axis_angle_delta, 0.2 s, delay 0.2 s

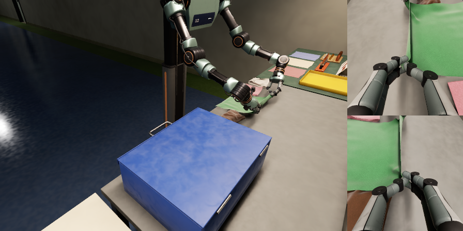R 598 -128 879, 15 71 -69, 98 -1 21, 0, tips 0 0 144, 12 2 147, -12 3 148. L 599 133 880, 14 -71 -69, -98 1 -21, 0, tips 0 0 144, 12 -1 146, -12 0 145. Base. Camera 911 -1158 1458, -56 63 -54, 74 67 0

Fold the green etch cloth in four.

right position: 0.1 0.0 0.0; rotation: -0.83 0.54 -0.13 0.1; thumb: 0.0 2.6 -1.9; index: 0.0 -2.3 -1.4; middle: 0.0 -2.7 -1.7
left position: 0.1 0.1 0.0; rotation: 0.04 0.96 0.28 0.1; thumb: 0.0 -2.6 -1.9; index: 0.0 2.4 -1.4; middle: 0.0 2.2 -1.3
base: 0.0 0.0 0.0
